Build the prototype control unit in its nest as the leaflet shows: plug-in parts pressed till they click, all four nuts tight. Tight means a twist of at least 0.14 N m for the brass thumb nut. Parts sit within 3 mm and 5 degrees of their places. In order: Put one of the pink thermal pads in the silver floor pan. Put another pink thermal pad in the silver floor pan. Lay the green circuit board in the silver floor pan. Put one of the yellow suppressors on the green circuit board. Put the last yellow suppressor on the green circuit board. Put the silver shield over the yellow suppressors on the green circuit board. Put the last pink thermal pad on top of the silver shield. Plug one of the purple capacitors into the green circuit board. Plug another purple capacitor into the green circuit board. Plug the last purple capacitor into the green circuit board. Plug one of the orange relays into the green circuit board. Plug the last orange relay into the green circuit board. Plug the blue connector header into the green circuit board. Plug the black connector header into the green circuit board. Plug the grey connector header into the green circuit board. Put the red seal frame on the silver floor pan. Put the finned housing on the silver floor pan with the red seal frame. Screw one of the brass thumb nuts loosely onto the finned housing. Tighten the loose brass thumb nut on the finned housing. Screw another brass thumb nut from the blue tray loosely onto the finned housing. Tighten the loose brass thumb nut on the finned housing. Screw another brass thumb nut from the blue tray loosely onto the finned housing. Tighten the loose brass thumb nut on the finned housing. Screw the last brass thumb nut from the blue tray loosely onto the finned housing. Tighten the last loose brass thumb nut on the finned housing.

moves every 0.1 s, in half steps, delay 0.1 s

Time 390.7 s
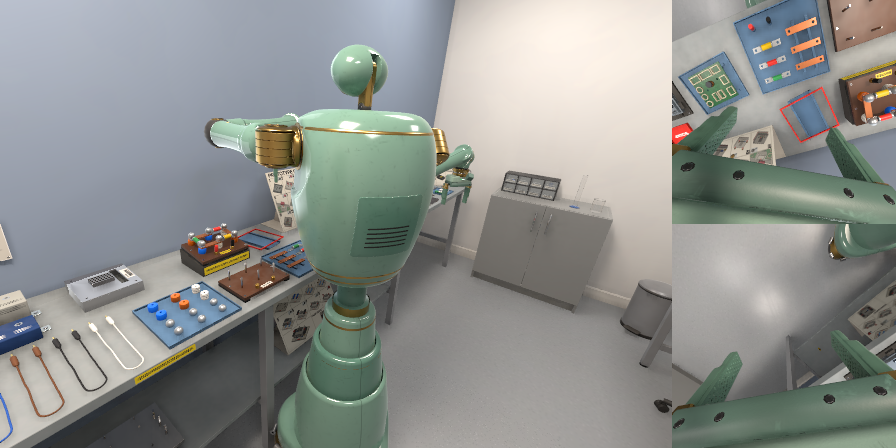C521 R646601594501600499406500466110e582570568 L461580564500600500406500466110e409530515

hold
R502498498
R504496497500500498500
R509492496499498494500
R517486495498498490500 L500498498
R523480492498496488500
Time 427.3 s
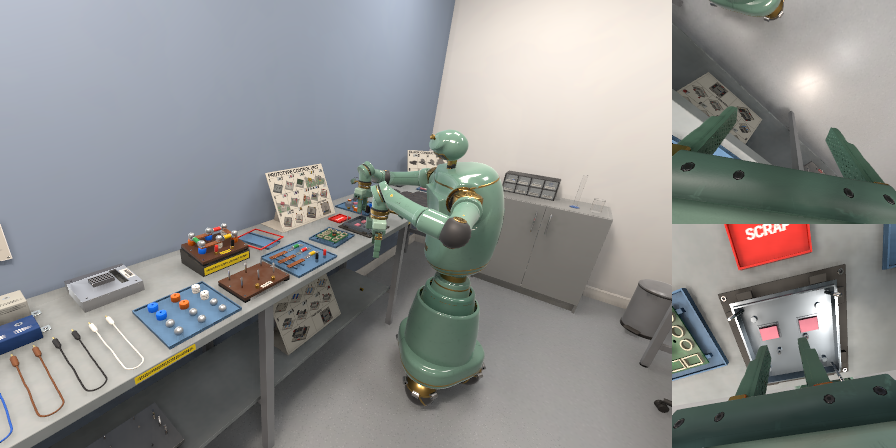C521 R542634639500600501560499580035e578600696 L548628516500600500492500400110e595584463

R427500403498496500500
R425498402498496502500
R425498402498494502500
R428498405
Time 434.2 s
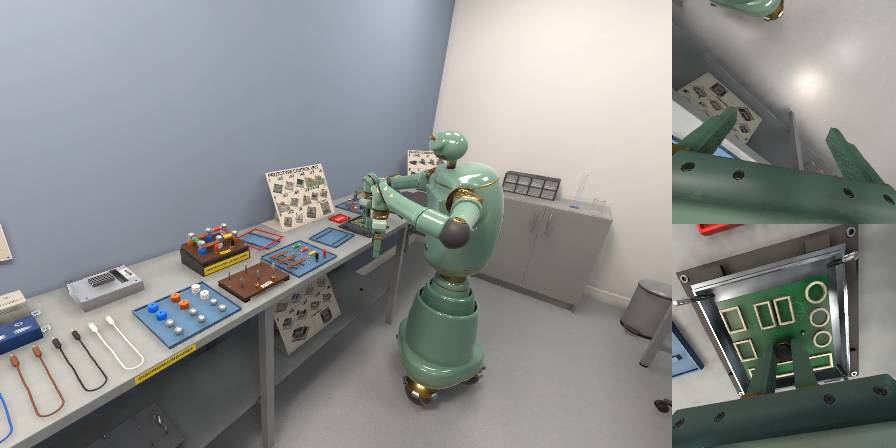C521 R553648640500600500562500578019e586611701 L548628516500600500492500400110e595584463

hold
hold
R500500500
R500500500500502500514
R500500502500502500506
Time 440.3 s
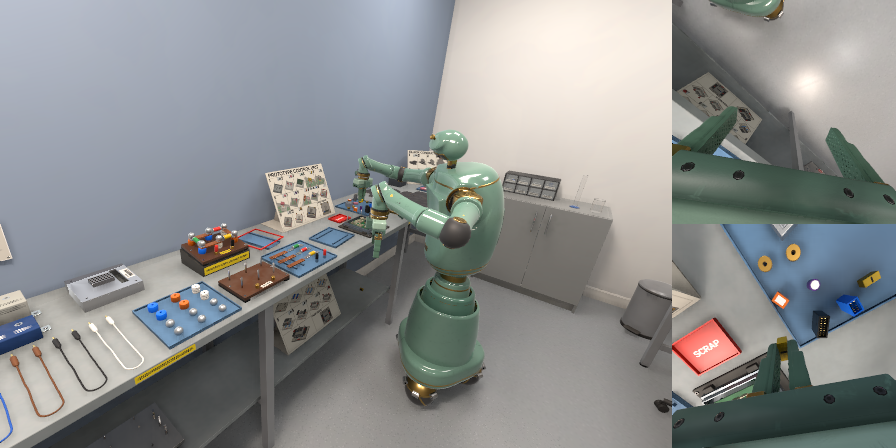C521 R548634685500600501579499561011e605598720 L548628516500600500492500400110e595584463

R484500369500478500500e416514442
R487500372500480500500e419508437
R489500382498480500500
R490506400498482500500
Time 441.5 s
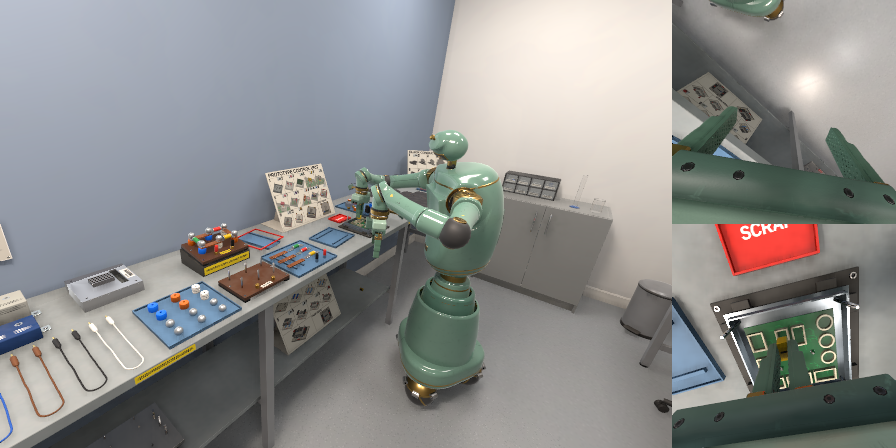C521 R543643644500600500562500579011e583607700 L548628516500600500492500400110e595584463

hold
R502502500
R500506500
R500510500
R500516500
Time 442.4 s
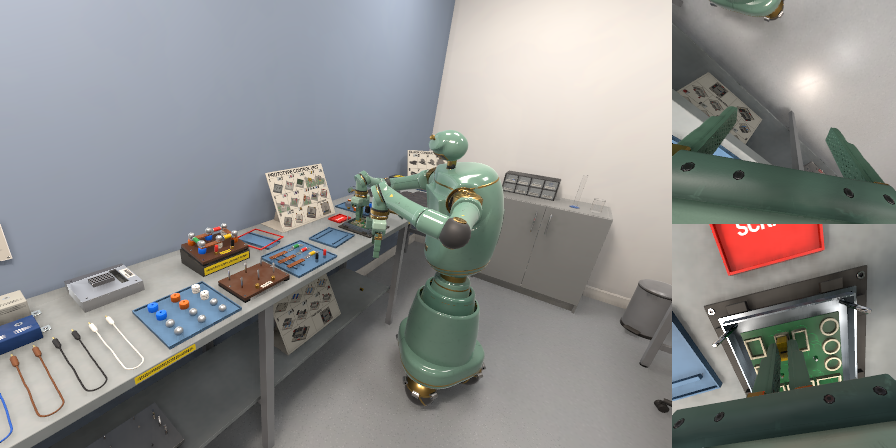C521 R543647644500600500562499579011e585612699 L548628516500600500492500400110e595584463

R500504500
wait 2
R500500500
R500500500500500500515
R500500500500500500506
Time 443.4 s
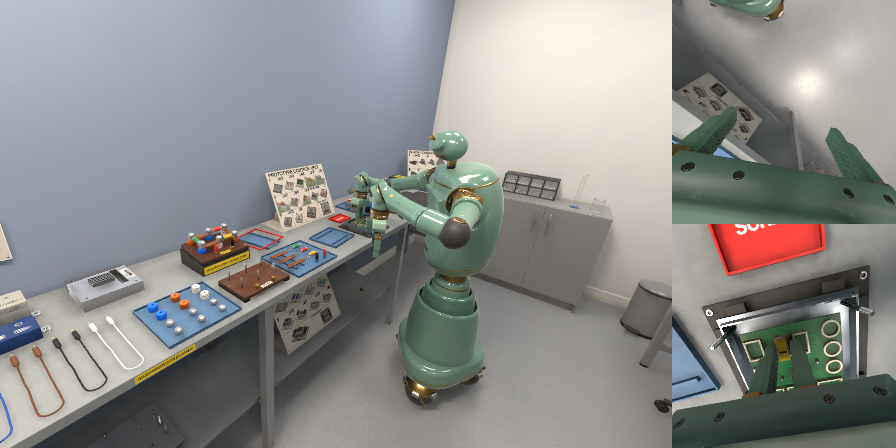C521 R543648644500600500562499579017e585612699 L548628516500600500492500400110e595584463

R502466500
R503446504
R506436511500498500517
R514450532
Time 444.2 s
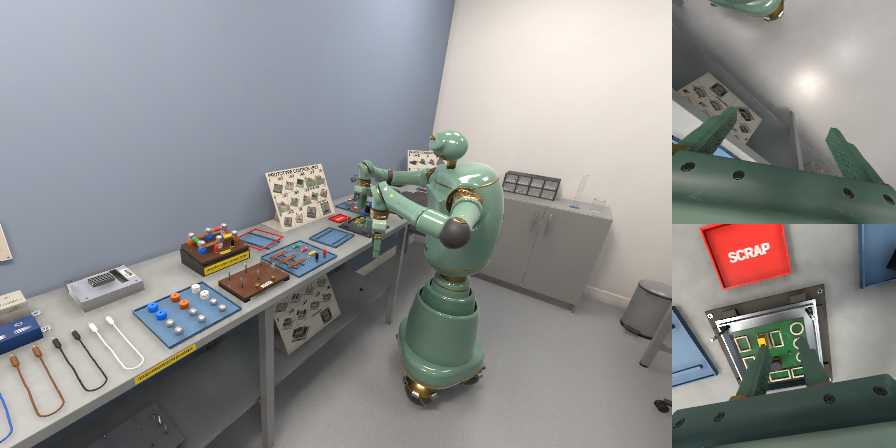C521 R548634659499600500560500580034e595601713 L548628516500600500492500400110e595584463

R544500620502496498500e599496563
R544500620
R545502622500498500500
R544502620500496500500
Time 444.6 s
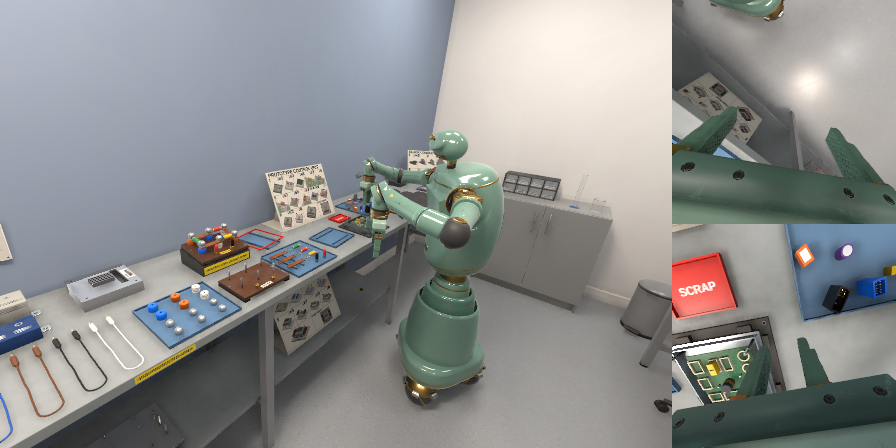C521 R558634684500600500559500581034e617599725 L548628516500600500492500400110e595584463

R544500620
R544500618502498500500
R541502612502496500500
R533512590
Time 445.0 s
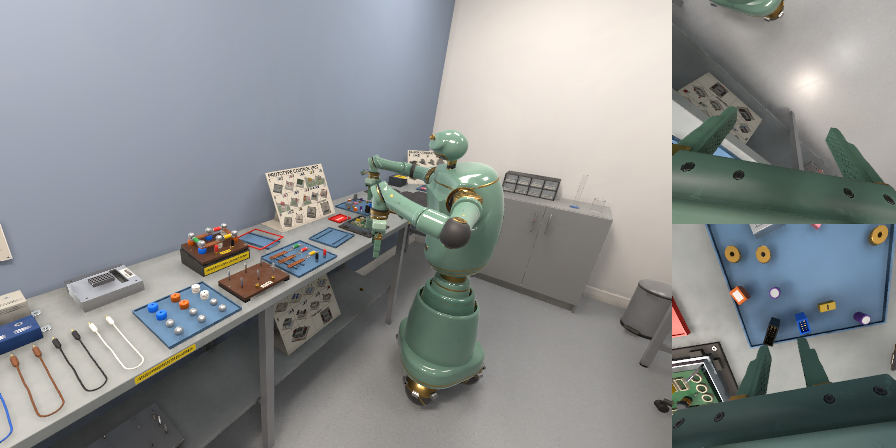C521 R567634710500600500557500582034e638587731 L548628516500600500492500400110e595584463

R524524565
R513540536
R504548513
R500546502
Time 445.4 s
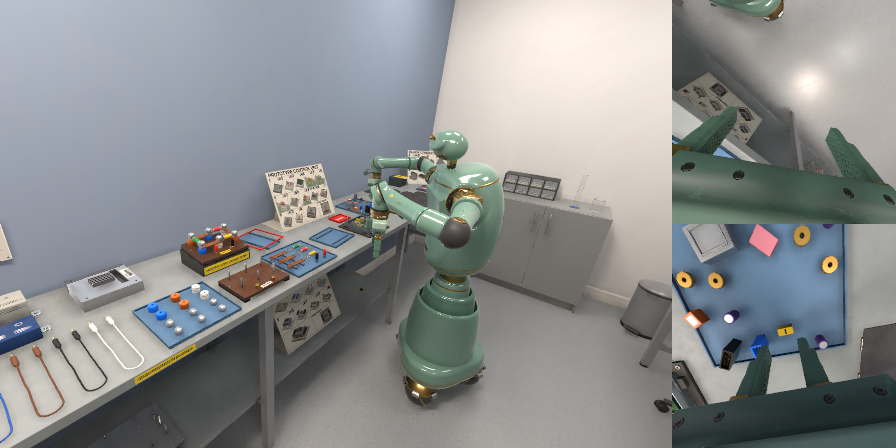C521 R571641722500600501556499583034e643581731 L548628516500600500492500400110e595584463

R500536500
R502522500
R502510500
R502504500
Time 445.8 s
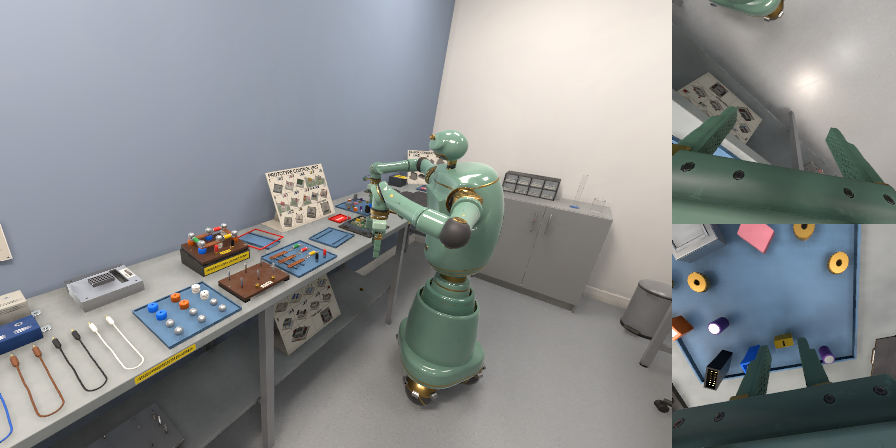C521 R571648722500600501556499583034e642582731 L548628516500600500492500400110e595584463

hold
hold
hold
R500506500500498500500
R500514500498498500500
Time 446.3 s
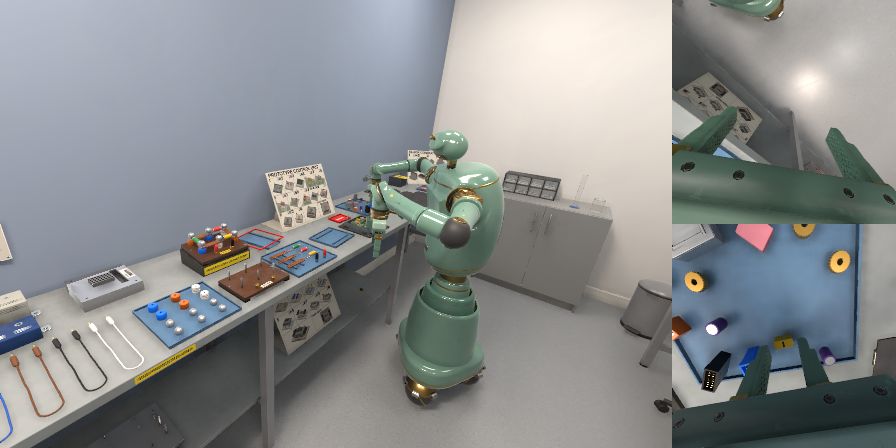C521 R572648722500600501555499583034e642583731 L548628516500600500492500400110e595584463

R500518500
R500516500
R500512500
R500506500
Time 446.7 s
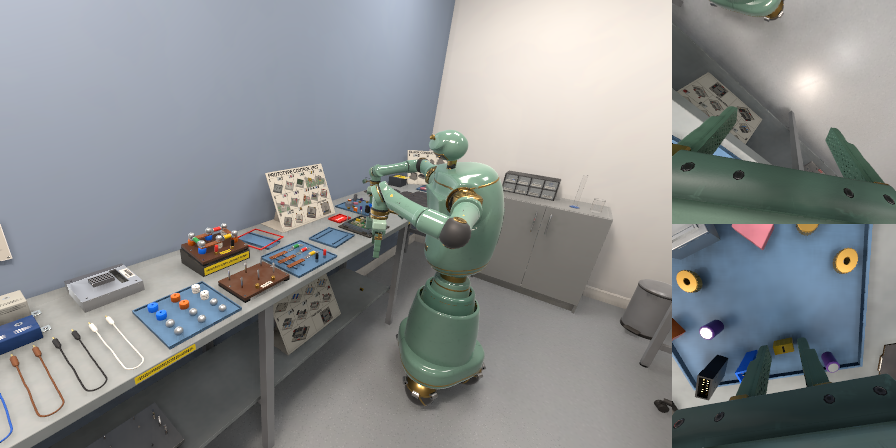C521 R571652722500600500555500584034e642584731 L548628516500600500492500400110e595584463

R500502500
hold
R500500500500500500466
hold
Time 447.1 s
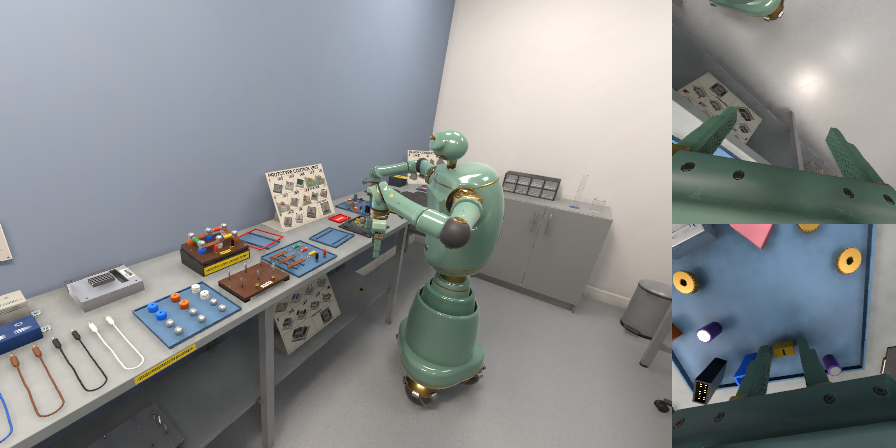C521 R571653722500600500555500584034e642584731 L548628516500600500492500400110e595584463

hold
hold
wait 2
R502480500
R502458500
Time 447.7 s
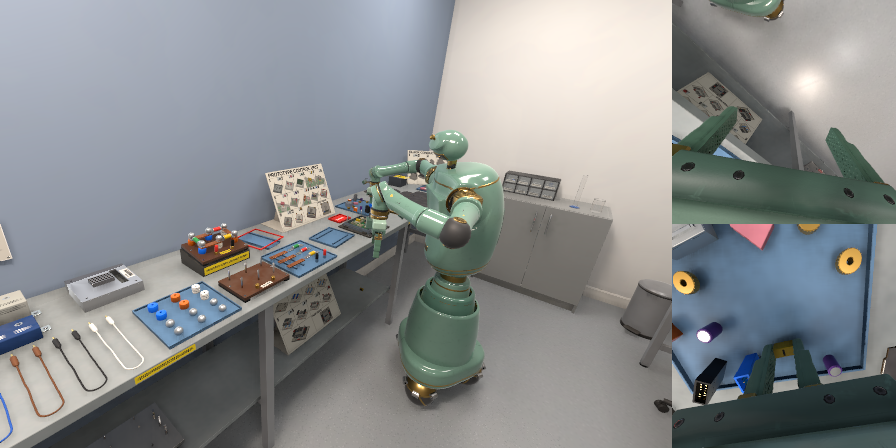C521 R571652722500600500555500584023e642583731 L548628516500600500492500400110e595584463

R501432496500502500500
R498416488500506500500
R490428467500522500500
R481456438500540498500
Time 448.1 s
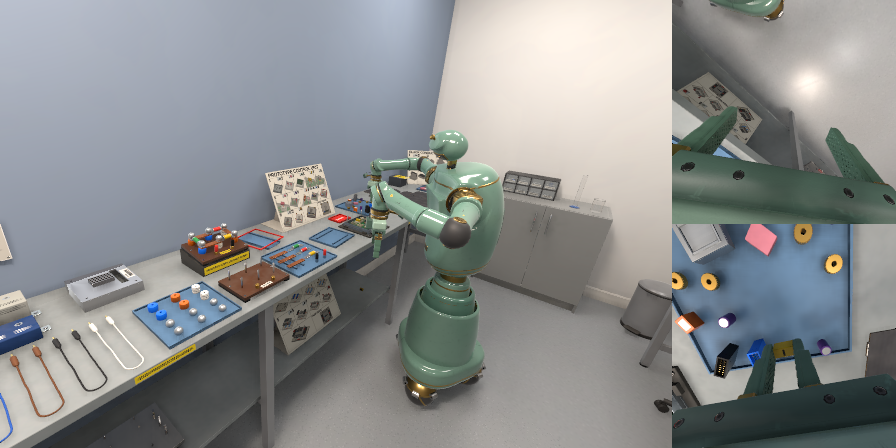C521 R571638720499600500558500581023e642582731 L548628516500600500492500400110e595584463

R471480410500558498500
R463494389500572500500
R459498377500578500500
R459498375498580500500
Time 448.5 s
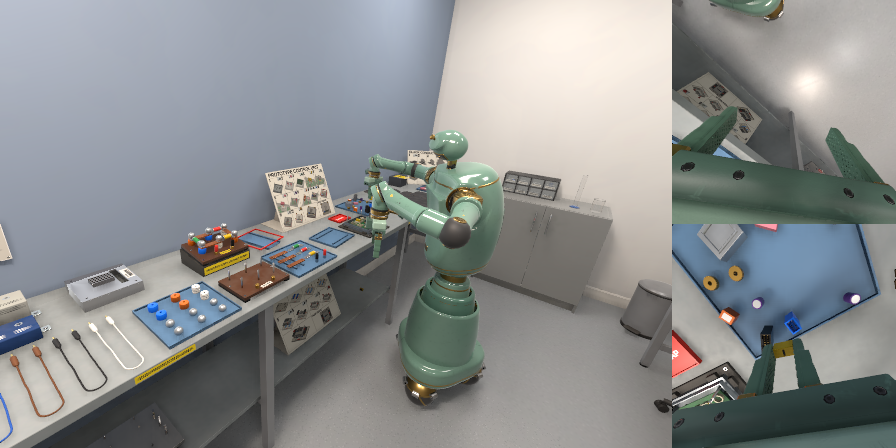C521 R564634700500600501588500547023e625597728 L548628516500600500492500400110e595584463

R459498375498580500500
R459500375500580500500
R461498377500580500500
R461498377498580500500
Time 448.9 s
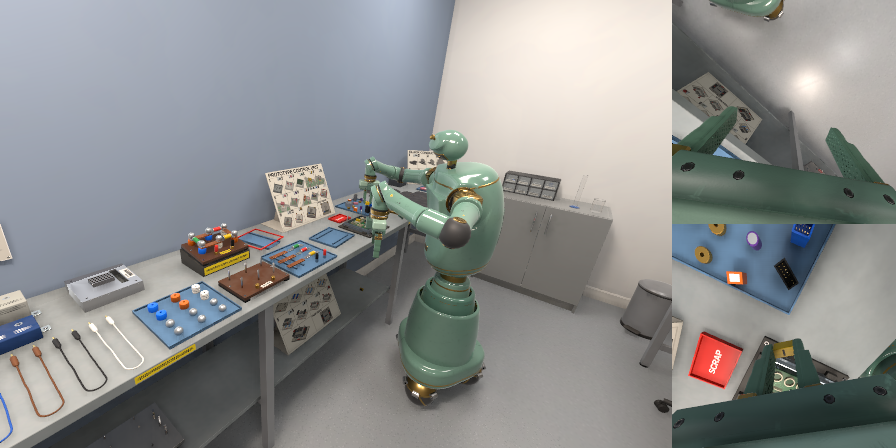C521 R555634674500600502600500491023e602598719 L548628516500600500492500400110e595584463

R465502388498574500500
R471508406498562500500
R480520435496544501500
R489530463496526501500
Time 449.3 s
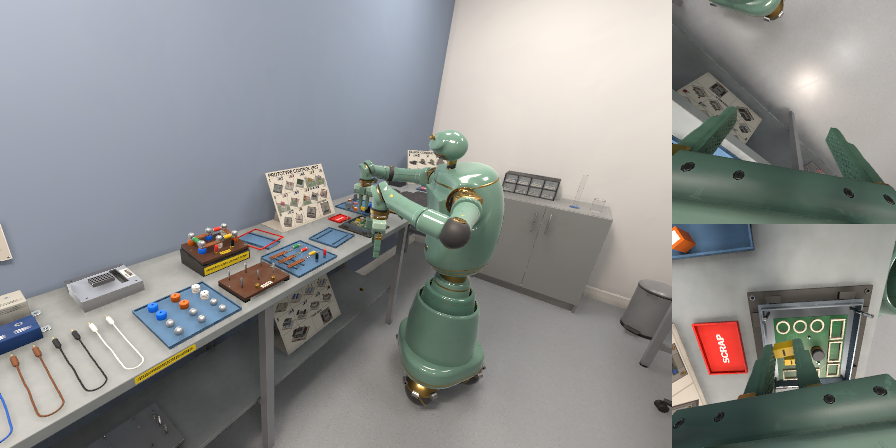C521 R547635651501600502583501445023e587595707 L548628516500600500492500400110e595584463

R497534486
R499532496e503530495
R500522500e504524497
hold
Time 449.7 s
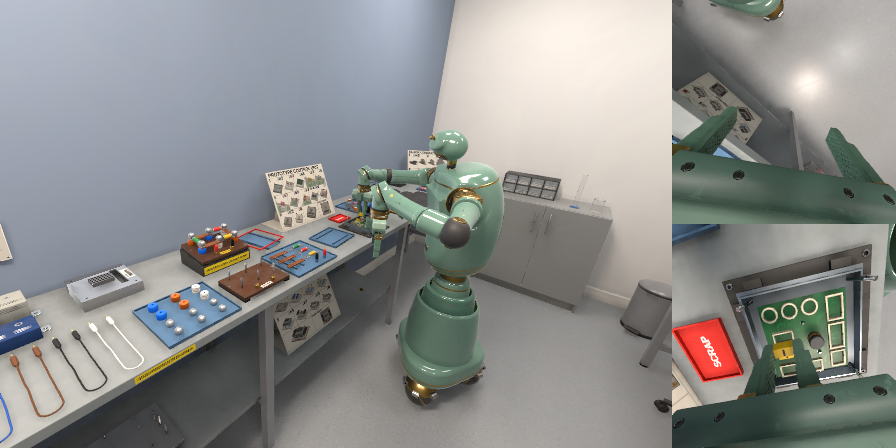C521 R547642648501600501579500439023e587601706 L548628516500600500492500400110e595584463

R502502502
hold
R500500500
hold
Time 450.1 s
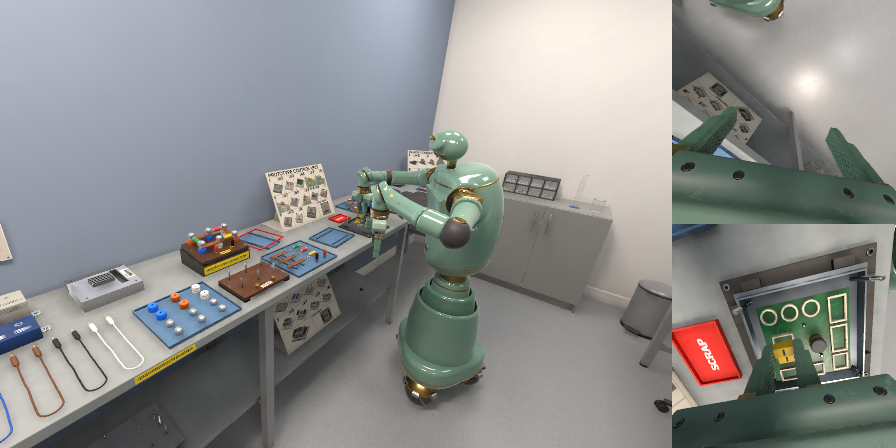C521 R547643649501600501579500439023e587601706 L548628516500600500492500400110e595584463

hold
R502502500500502500500
R502506500
R500512502
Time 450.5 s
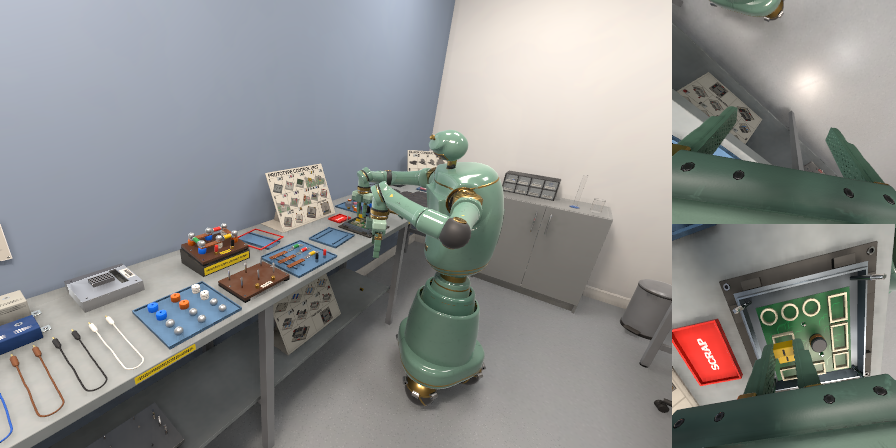C521 R546643649501600501579500438023e587601706 L548628516500600500492500400110e595584463

R500516502
R500518500
R500516500
R502512500
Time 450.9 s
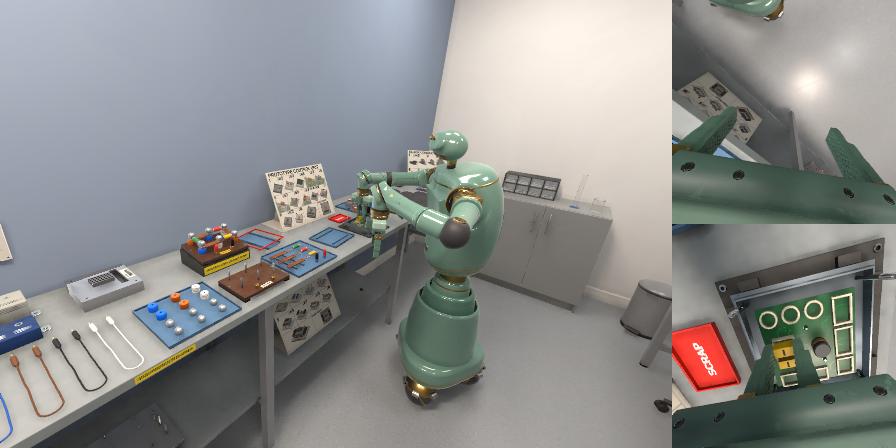C521 R546647649501600501579500438023e587604706 L548628516500600500492500400110e595584463

R502508500
hold
hold
hold
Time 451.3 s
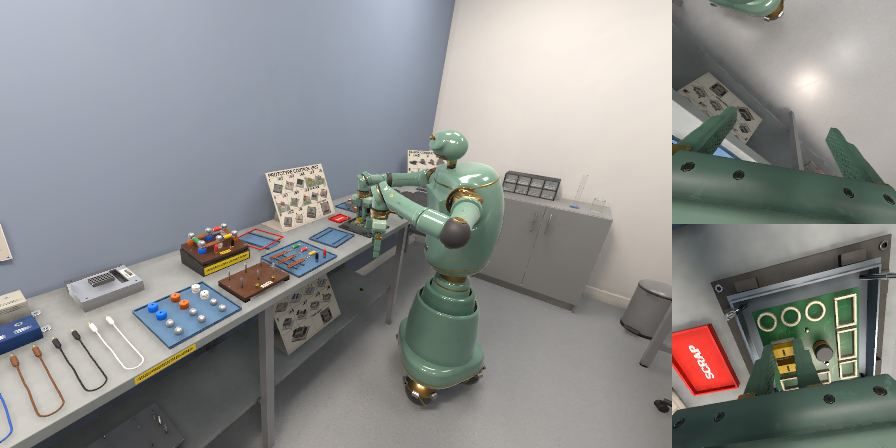C521 R546648649500600501579500438023e588604706 L548628516500600500492500400110e595584463

hold
R500500500500500498514
R500498500500500498506
R502496500
R502484500
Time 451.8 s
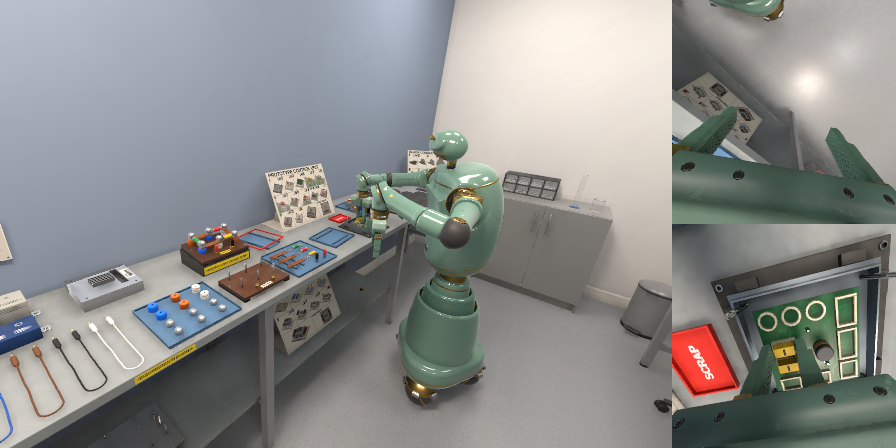C521 R546648649501600501579499438029e587604706 L548628516500600500492500400110e595584463

R502466500
R501446504502502500500
R500436510502506502528
R497450529500516500500
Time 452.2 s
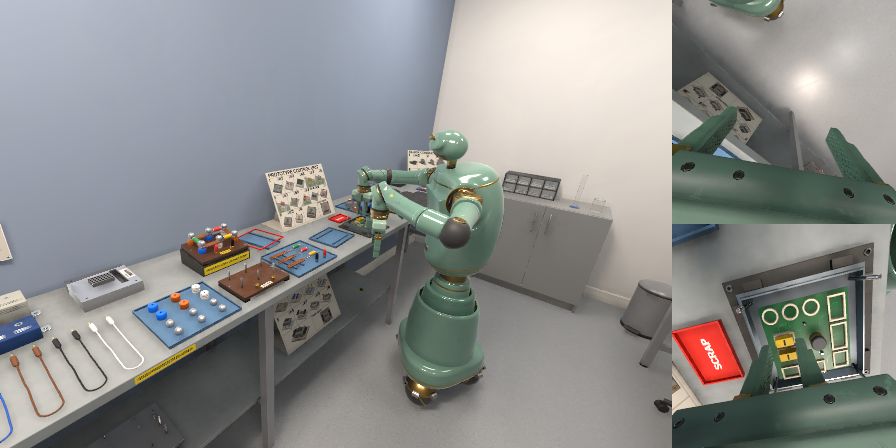C521 R546638650501600501577500437041e586596707 L548628516500600500492500400110e595584463

R494472556498526500500e525484526
R487490586498540500500
R485498606500552500500
R483498619500558500500
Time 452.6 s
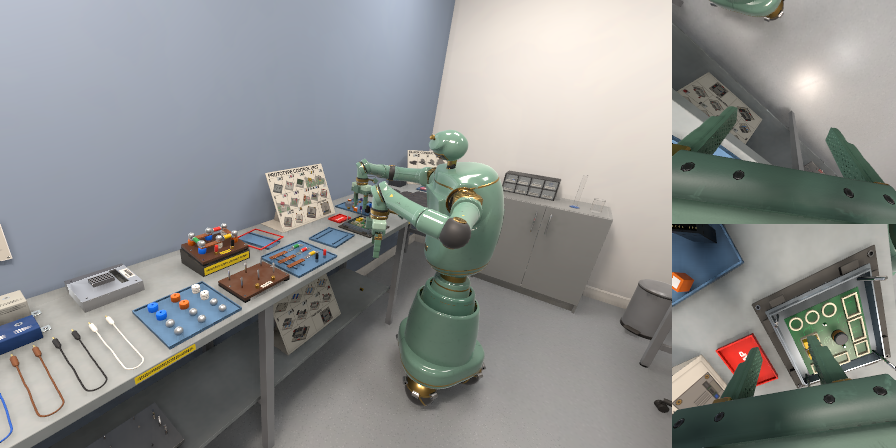C521 R544634666501600500557500418057e595593715 L548628516500600500492500400110e595584463

R482498625500560500500
R482500625500560502500
R481500621500558502500
R482500623502560500500
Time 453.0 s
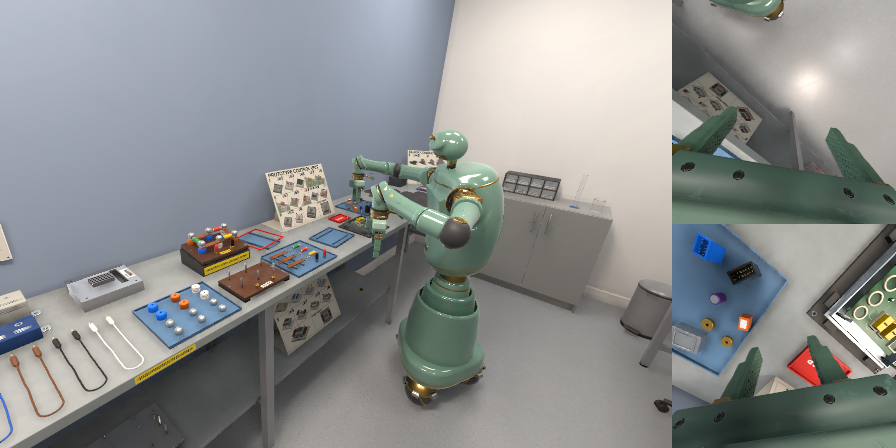C521 R540634693501600499516499401057e605591721 L548628516500600500492500400110e595584463

R482498623502560500500
R481498621502558502500
R484500613502554502500
R488512590500544502500
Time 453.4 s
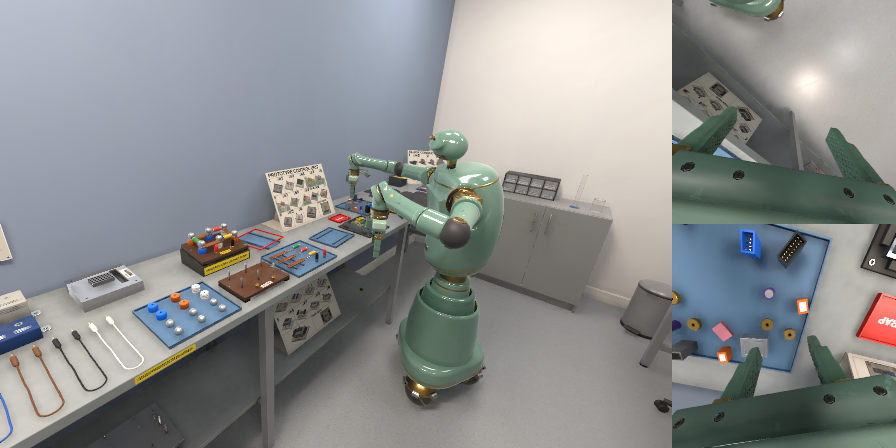C521 R537634719501600500473500404057e607590723 L548628516500600500492500400110e595584463

R490524567502532502500
R493538538502518502500
R496546513
R498544500
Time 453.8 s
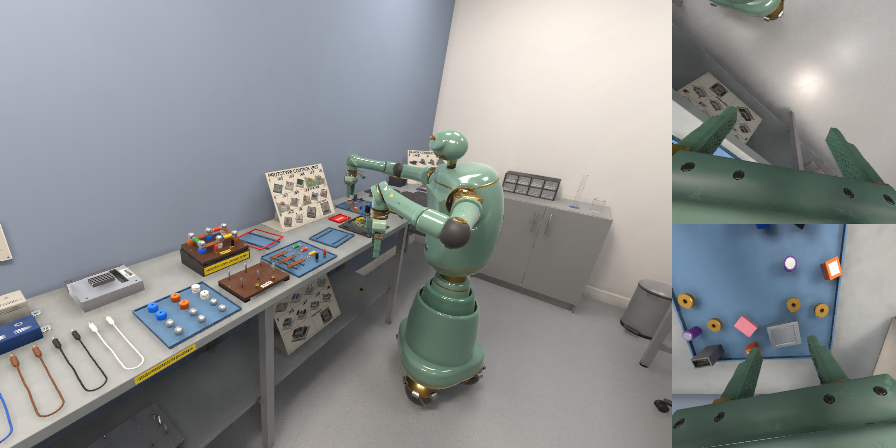C521 R535642728500600500458500409057e607592722 L548628516500600500492500400110e595584463

R500534498500500500500
R500520498
R500510498
hold
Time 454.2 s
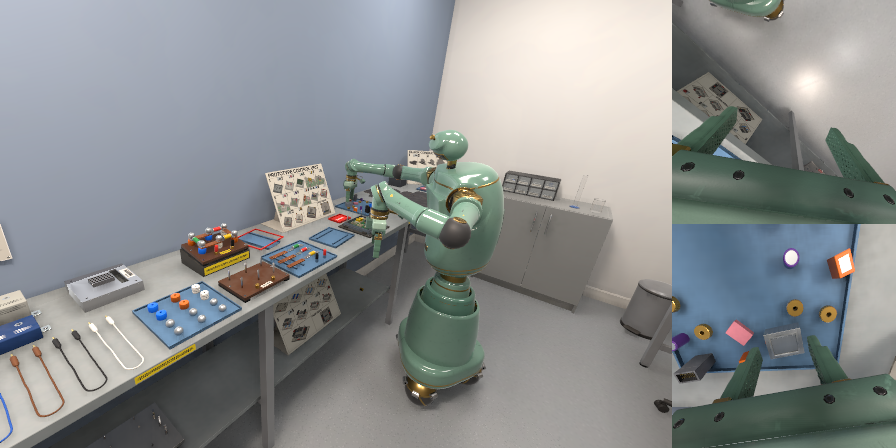C521 R535647728500600500458500409057e607594722 L548628516500600500492500400110e595584463

R502500500
hold
hold
R500508500502502500500
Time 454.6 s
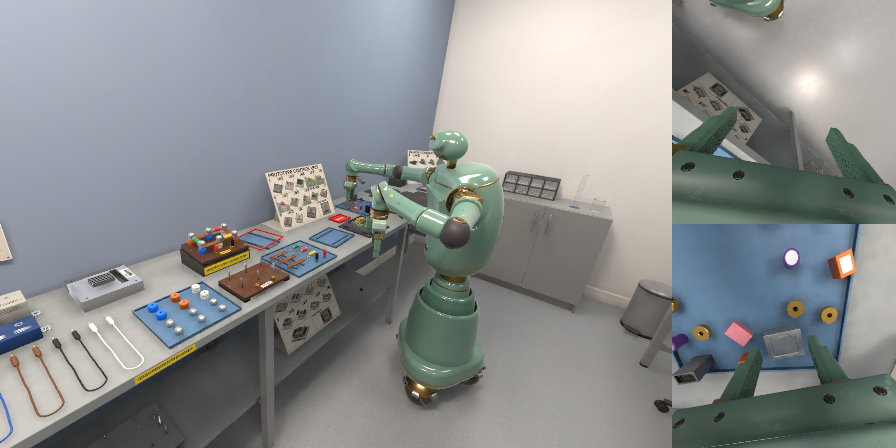C521 R535647728500600500458500409057e607594722 L548628516500600500492500400110e595584463

R500516500
R500522500500502502500
R500522500
R500516500
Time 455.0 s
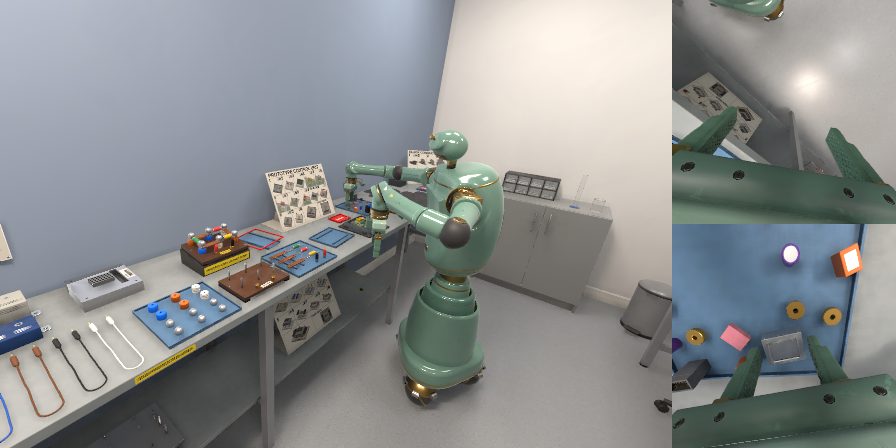C521 R535652728500600501456500410057e607596722 L548628516500600500492500400110e595584463

R500508500
hold
hold
R502498498500500500460
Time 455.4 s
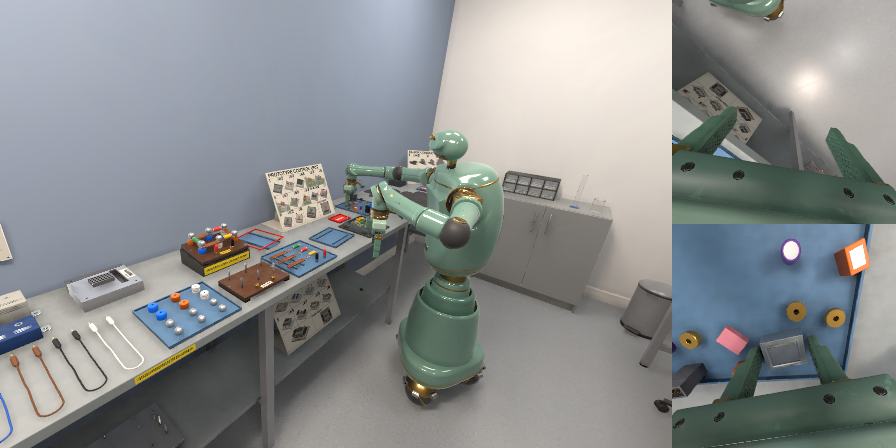C521 R535653728500600501456500410057e607596722 L548628516500600500492500400110e595584463

R502498498500500500460
R502500500500500500460
R500500502500500500490
R500498502500500500490
R500498500500500500490
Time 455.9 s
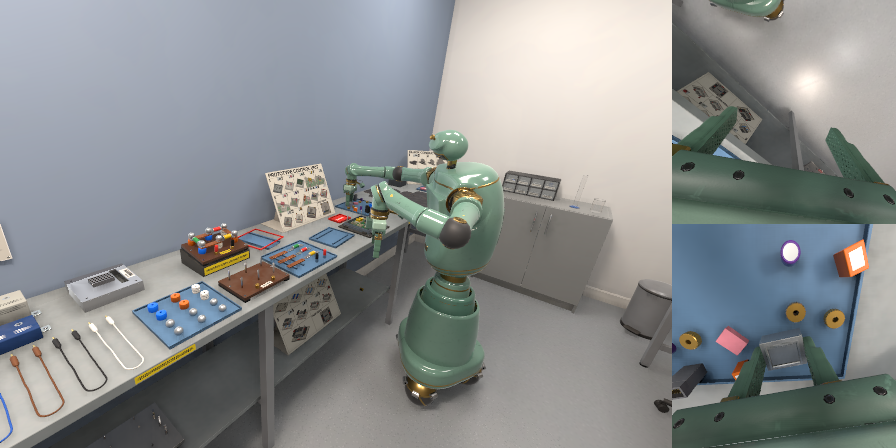C521 R535653728500600501456500410046e607596722 L548628516500600500492500400110e595584463

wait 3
R502500500
hold
hold
R502480500
R502458500
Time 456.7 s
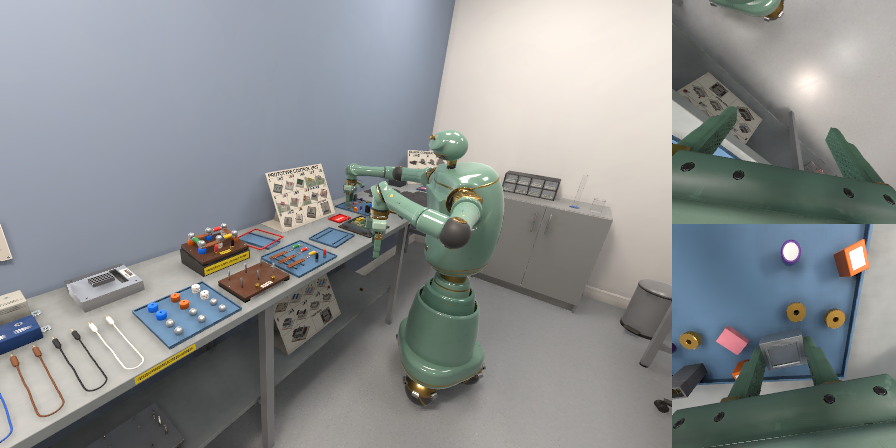C521 R535653728500600501456500410046e607596722 L548628516500600500492500400110e595584463

R501428496
R504412487500502500500
R507428462
R510456433500506498500
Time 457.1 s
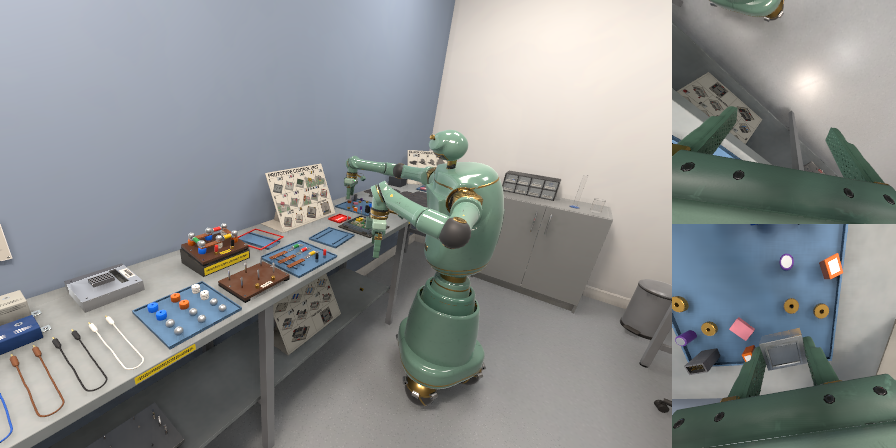C521 R535637726499600501456500410046e608590723 L548628516500600500492500400110e595584463

R512480400500508498500
R516494377500508500500
R518500367500510500500
R518500367498510500500
